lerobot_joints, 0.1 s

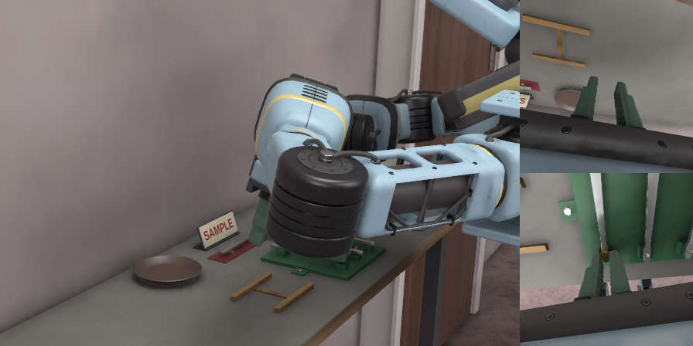R joints 109 5 -85 103 -100 97 89, 397 54 42, 0 0 -100, 12 -99 0, 10. L joints 124 71 -81 137 -97 93 -115, 418 298 141, 29 4 -96, 0 100 4, 24. Torso joints 353. Base. Camera -168 1343 570, 48 -84 -27, -87 -50 3
{"right_j1.pos": 109.4, "right_j2.pos": 5.1, "right_j3.pos": -84.6, "right_j4.pos": 102.6, "right_j5.pos": -100.2, "right_j6.pos": 96.9, "right_j7.pos": 89.3, "right_grip.pos": 10, "left_j1.pos": 124.0, "left_j2.pos": 71.0, "left_j3.pos": -81.1, "left_j4.pos": 136.7, "left_j5.pos": -96.9, "left_j6.pos": 92.5, "left_j7.pos": -115.4, "left_grip.pos": 22, "t1.pos": 353.0, "forward.pos": 0.0, "left.pos": 0.0, "turn_left.pos": 0.0}

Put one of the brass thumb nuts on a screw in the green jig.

{"right_j1.pos": 109.5, "right_j2.pos": 5.2, "right_j3.pos": -84.8, "right_j4.pos": 102.6, "right_j5.pos": -100.1, "right_j6.pos": 96.7, "right_j7.pos": 86.3, "right_grip.pos": 0, "left_j1.pos": 124.0, "left_j2.pos": 70.9, "left_j3.pos": -81.1, "left_j4.pos": 136.7, "left_j5.pos": -96.9, "left_j6.pos": 92.5, "left_j7.pos": -115.4, "left_grip.pos": 22, "t1.pos": 353.0, "forward.pos": -0.1, "left.pos": 0.0, "turn_left.pos": 0.0}
